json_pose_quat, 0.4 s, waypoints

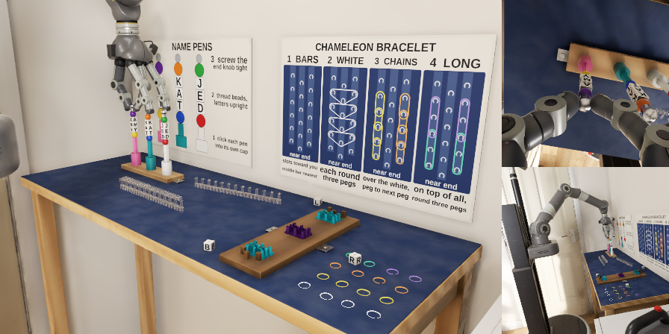R 648 267 185, 0 1 -100, 3 -100 -1, 10, tips 0 -18 176, 30 94 176, 0 15 178, -30 96 176. Base. Camera -156 -706 336, 78 57 -26, 59 -81 0
{"arm": {"position": [0.648, 0.267, 0.185], "rotation": [0.003, -1.000, -0.015, -0.001], "gripper": 0.010, "thumb": [0.000, -0.018, 0.176], "index": [0.030, 0.094, 0.176], "middle": [0.000, 0.015, 0.178], "ring": [-0.030, 0.096, 0.176]}, "base": [0.000, 0.000, 0.000]}

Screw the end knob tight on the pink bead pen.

{"arm": {"position": [0.647, 0.266, 0.185], "rotation": [-0.001, -0.912, 0.410, -0.001], "gripper": 0.000, "thumb": [0.000, -0.009, 0.172], "middle": [0.000, 0.001, 0.172], "ring": [-0.030, 0.095, 0.176]}}
